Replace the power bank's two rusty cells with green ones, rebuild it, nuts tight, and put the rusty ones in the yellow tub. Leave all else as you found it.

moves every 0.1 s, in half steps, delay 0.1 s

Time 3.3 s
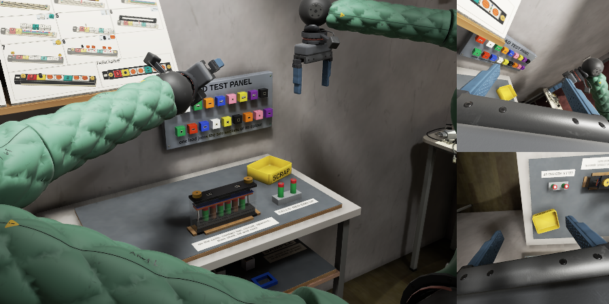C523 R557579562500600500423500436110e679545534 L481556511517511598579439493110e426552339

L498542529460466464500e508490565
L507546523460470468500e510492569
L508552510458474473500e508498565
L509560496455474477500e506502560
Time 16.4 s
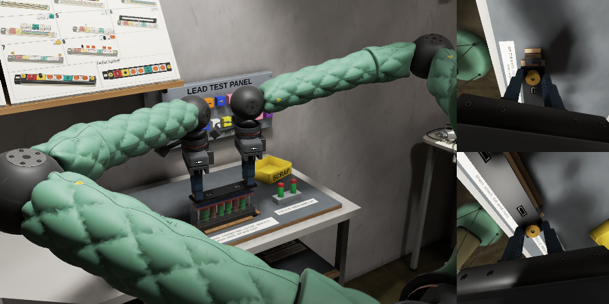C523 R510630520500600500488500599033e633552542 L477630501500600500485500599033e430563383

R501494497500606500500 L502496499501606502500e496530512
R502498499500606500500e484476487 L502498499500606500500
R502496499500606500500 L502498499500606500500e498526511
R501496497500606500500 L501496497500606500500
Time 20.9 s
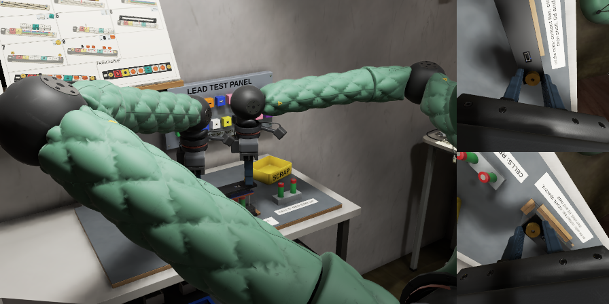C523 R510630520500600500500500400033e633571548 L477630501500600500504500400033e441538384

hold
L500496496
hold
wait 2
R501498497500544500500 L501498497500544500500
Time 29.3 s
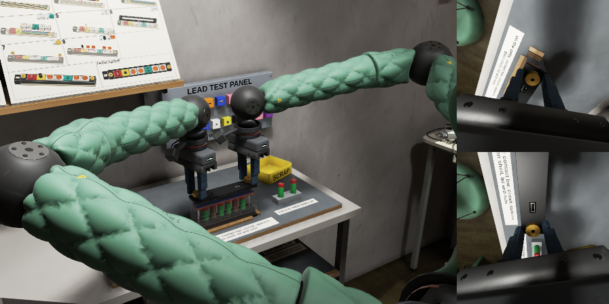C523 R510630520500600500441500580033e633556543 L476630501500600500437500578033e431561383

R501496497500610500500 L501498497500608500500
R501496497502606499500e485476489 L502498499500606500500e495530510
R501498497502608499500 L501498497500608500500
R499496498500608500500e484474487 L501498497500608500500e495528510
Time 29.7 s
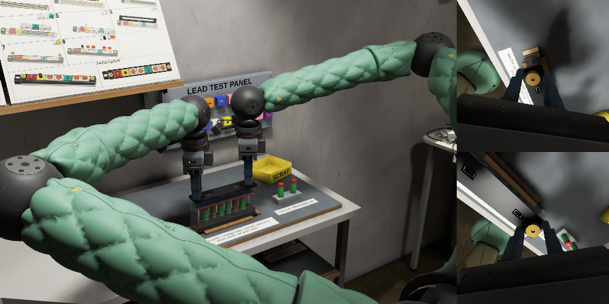C523 R510630520500600500526500597033e632548540 L476629501500600500522500598033e429568384

R501496497500608500500 L501498497500608500500
R501496497500608500500 L502496499500608500500e498524511
R502498499500606500500 L502498499500608500500
R502496499500608500500e480470482 L502496499500610500500e497526510
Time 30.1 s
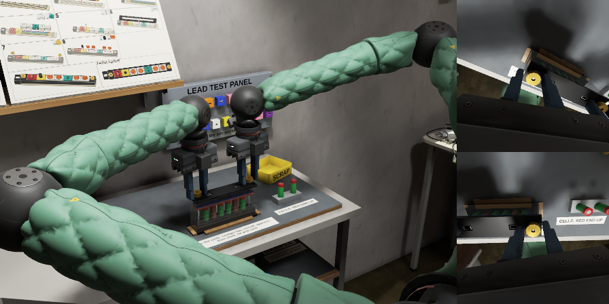C523 R510630519500600500582500558033e631543537 L476630500500600499579501561033e428571384

R502496499500602500500 L501498497500602500500
R500496496500562500500 L501496497500562500500
R501498497500524500500 L501498497500524500500
hold
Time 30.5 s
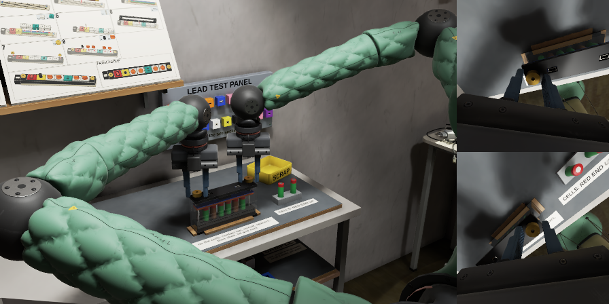C523 R510629519500600500600500495033e630536534 L476630500500600500600500499033e427574384

R502498499500500500487 L502498499500500500487
hold
hold
L501496497502498499497
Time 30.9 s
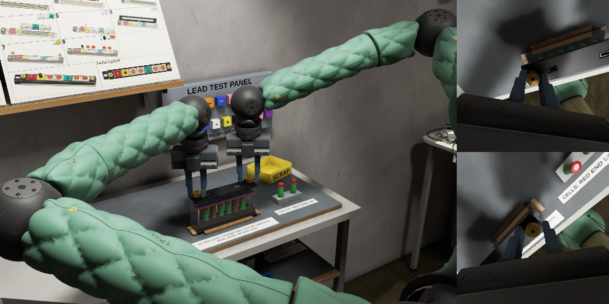C523 R510630520500600500600500493027e630536534 L476630501500600499600500496022e427575384

R501496497500492500497 L501496497502492499500
R501496497500456500500 L501496497500456500500e505492509
R501496497500416500500e493538520 L501496497500416500500
R502496499500396500500 L502496499500396500500
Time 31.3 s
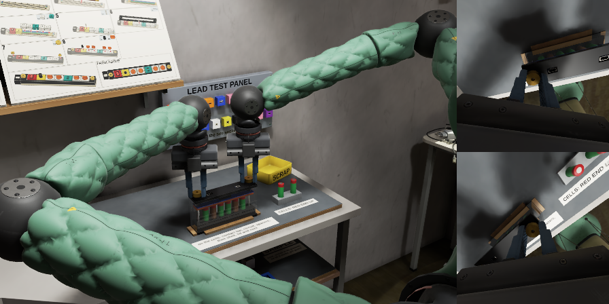C523 R510630519500600500600500506022e631537534 L476630501500600500599500510022e428573384

R499496498501392502500 L499496498500392500500e506490510
R499496498501392502500 L499496498500392500500
R501496497500390500500e492542518 L501496497500390500500e505488509
R501496497500390500500 L501496497500390500500
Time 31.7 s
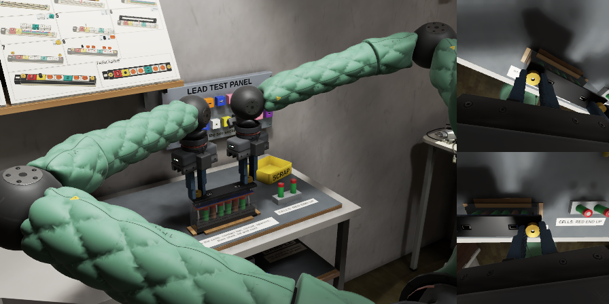C523 R510630520500600500567500574022e632545539 L476630501500600500564500577022e428569383

R501496497500394500500e493538516 L501496497501394502500e508486510
R501496497500392500500 L501496497500392500500
R501496497500394500500e492538514 L501496497500392500500e509484512
R501496497500390500500 L501496497500390500500
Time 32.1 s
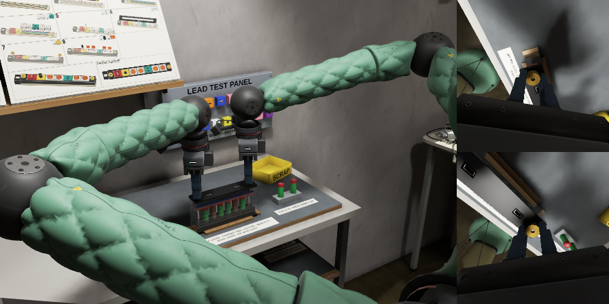C523 R510630520500600500494500600022e633552541 L476630501500600500490500600022e429565383

R501496497500390500500e492536514 L501496497500392500500e511480511
R501496497498392501500 L501496497500392500500
R501496497498392501500e491534510 L501496497500390500500e511480513
R501496497500390500500 L501496497500390500500
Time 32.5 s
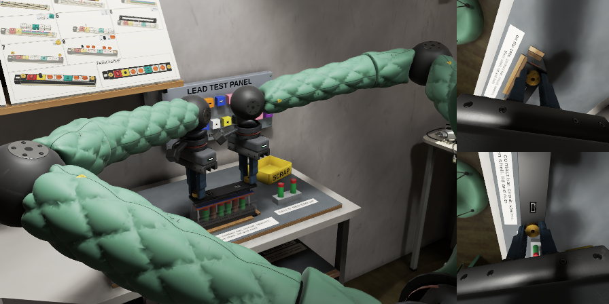C523 R510630520500600500424500565022e633558544 L476630501500600500422500563022e431560383

R501496497500390500500e488532509 L501496497500392500500e514478514
R499496498500392500500 L499496498500392500500
R501496497500394500500e488530509 L501496497500394500500e514478514
R501496497500392500500 L501496497500392500500
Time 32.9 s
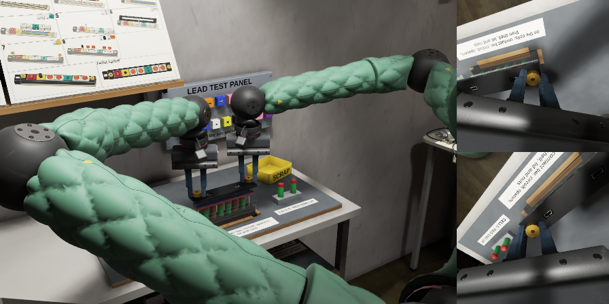C523 R510630520500600500400500491022e633563546 L476630501500600500401500487022e433553383

R501496497500392500500e490528506 L501496497500392500500e517476515
R501496497500390500500 L501496497500390500500
R501496497500394500500e490526506 L501496497500392500500e518474514
R501498497500392500500 L499496498500390500500
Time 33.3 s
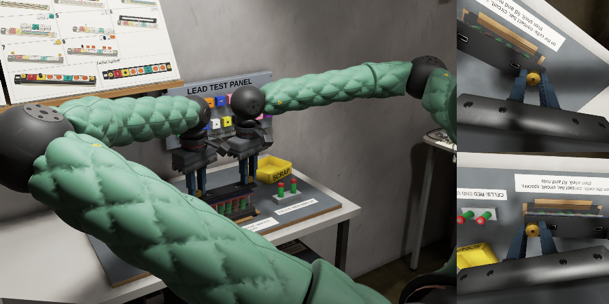C523 R510629519500600500437500423022e633568547 L476630501500600500439500420022e437547383

R501498497500398500511e490526506 L501496497500400500511e520474518
R501498497500434500500 L501496497501436502500
R501498497500476500500 L501496497501476502500
L499496498500496500500
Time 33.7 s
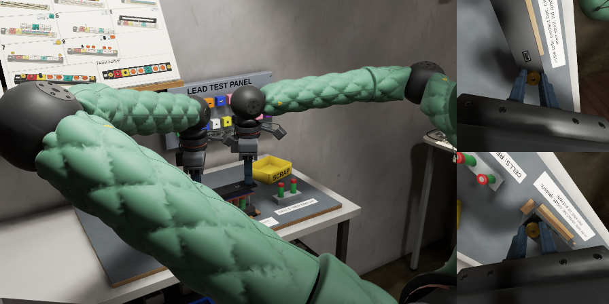C523 R510629519500600500499500400030e633571548 L476630500500600500502500400028e440540383

hold
hold
hold
R501496497
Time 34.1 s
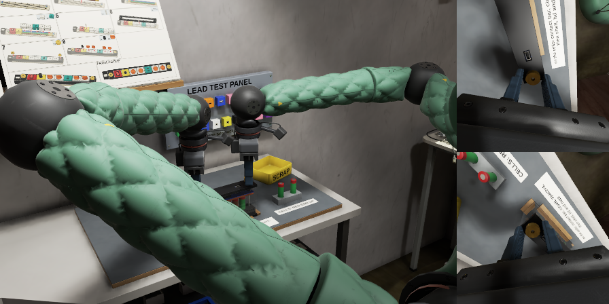C523 R510630519500600500500500400033e633571548 L476629501500600500504500400033e440540384

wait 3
R499498498500544500500 L502498499500544500500
R499496498500588500500e490490497 L502498499500588500500e483542511
R499496498500606500500 L499498496500606500500
R501494497500610500500e492484495 L500496496500610500500e483546511
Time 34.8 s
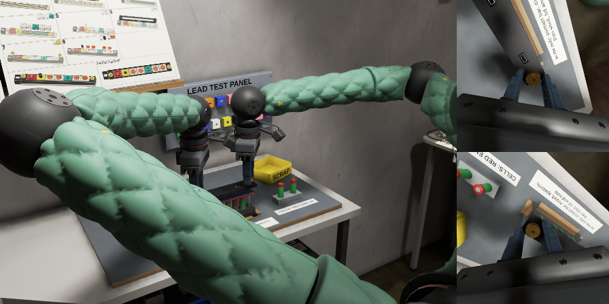C523 R510630520500600500470500405033e633570547 L477630501500600500474500404033e438543383

R501498497500608500500 L501498497500606500500
R501496497500608500500e492484495 L502498499500608500500e485542512
R501498497500606500500 L499498498500606500500
R501496497500608500500e490484495 L501496497500608500500e490538512
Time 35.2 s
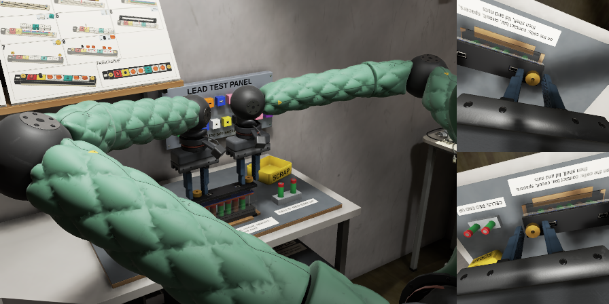C523 R510630520500600500410500455033e633565546 L476629501500600500412500452033e435551383

R499498498500610500500 L501498497500610500500
R500494500501608502500e489482494 L501496497500608500500e492536512
R501498497500608500500 L501498497500608500500
R501496497500606500500 L502498499500606500500e492534514
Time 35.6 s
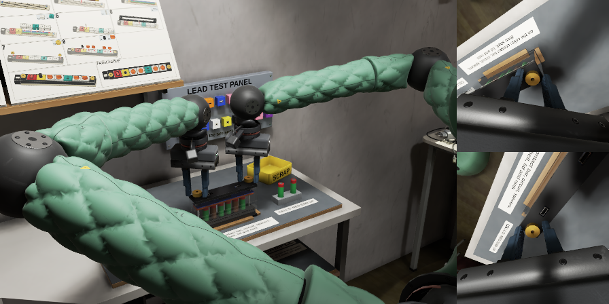C523 R510630520500600500406500533033e633560545 L476629501500600500405500530033e432557383

R501498497500608500500 L501498497500608500500
R501496497500608500500e488478492 L501496497500608500500e494532511
R501496497500610500500 L501498497500610500500
R501494497500608500500 L502496499500608500500e496530512
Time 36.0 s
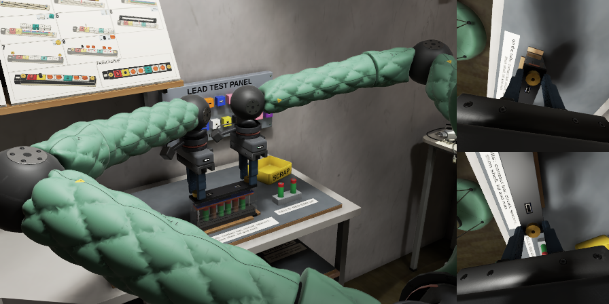C523 R510630520500600500457500590033e633555543 L476629500500600500454500589033e430563383

R499496498500608500500e485478489 L499498498500608500500
R502498499500608500500 L501496497500608500500
R501496497502610499500 L501498497500610500500e495530510
R501498497500610500500e482474488 L502498499500610500500
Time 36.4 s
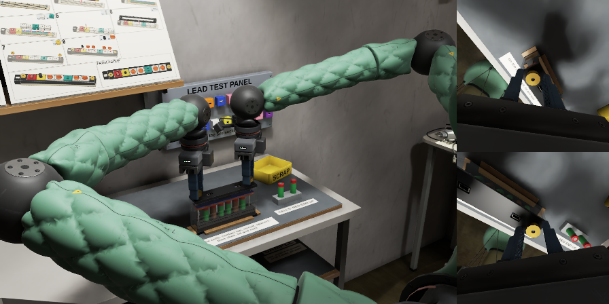C523 R510629520500600500535500594033e632549540 L476629500500600499531501595033e429568384

R499496498500606500500 L501498497500606500500
R502496499500606500500 L501498497500608500500e495532510
R501498497500608500500 L502498499502608499500e497528510
R501496497500602500500 L502496499500602500500
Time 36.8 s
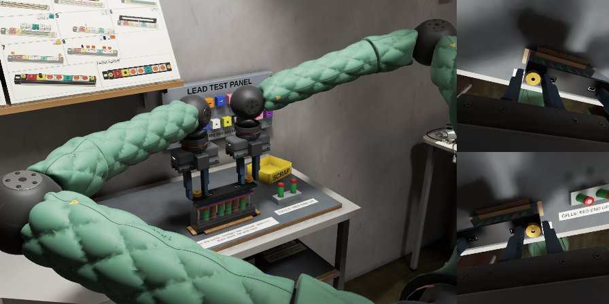C523 R510630520500600500591500541033e631541537 L476630500500600499590501544033e428572384

R499496498500564500500e480484488 L501498497500564500500
R502496499500524500500
R502498499
R502498499500500500487 L502496499500500500487
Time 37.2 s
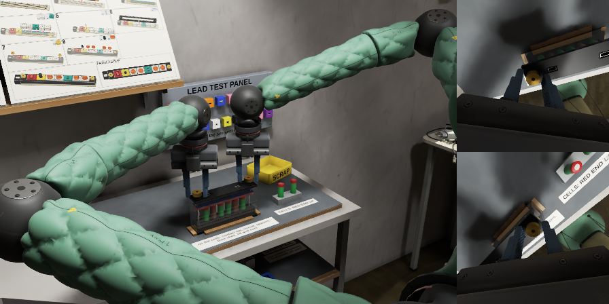C523 R510629520500600500600500493033e630536534 L476630500500600500600500497033e427575384

hold
hold
R501496497502500499496 L501496497500500500497
R501496497500492500500 L501496497500492500500
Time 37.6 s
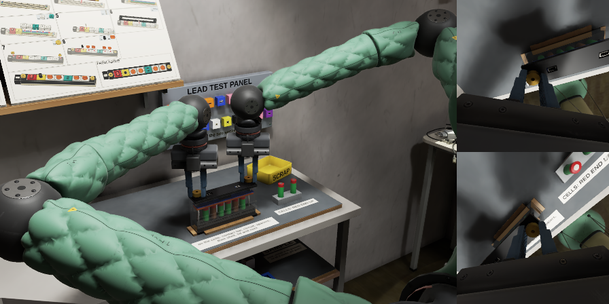C523 R510630520500600500600500493022e630536534 L476629501500600500600500497022e427575384

R501496497500456500500 L501496497500456500497e505492507
R501496497500416500500 L502496499500416500500
R501496497500394500500e494546524 L502496499501394502500e505488509
R501496497500392500500 L501496497501394502500
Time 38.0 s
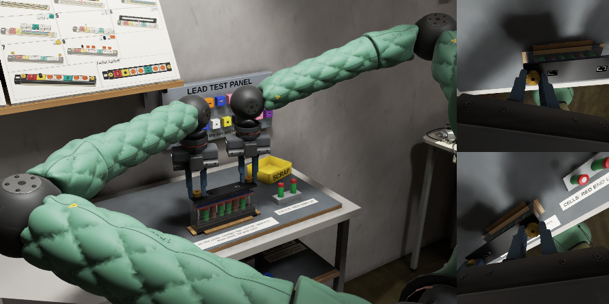C523 R510630520500600500597500525022e631540536 L476629501500600500596500528022e428573384

R501496497500392500500 L501496497500394500500e505490509
R501496497500392500500 L499496498500390500500e507484508
R499496498500392500500e494540517 L499496498500390500500
R501496497500394500500 L499496498501392502500
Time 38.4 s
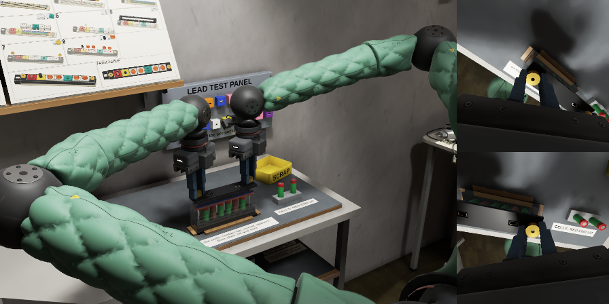C523 R510629520500600500550500587022e632547539 L477629501500600500547500588022e429568384

R501496497500394500500e493540516 L499496498501394502500e507486508
R501498497498392501500 L501496497500392500500
R501496497500390500500e490536512 L501496497500392500500e508484510
R501496497500392500500 L499496498501392502500
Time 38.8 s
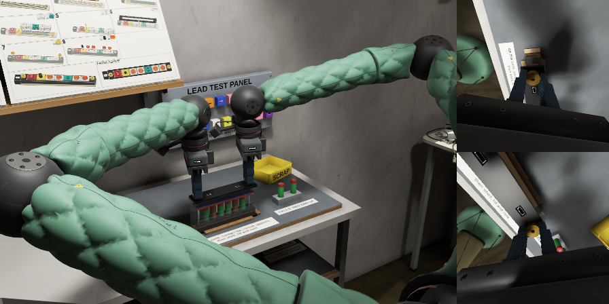C523 R510629520500600500474500597022e633554542 L477629501500600500470500595022e430564383

R501496497500392500500e489534511 L499496498501392502500e510480509
R501498497500390500500 L499496498500390500500
R499496498500394500500e489532511 L501496497500392500500e512480510
R499496498500392500500 L501496497500392500500
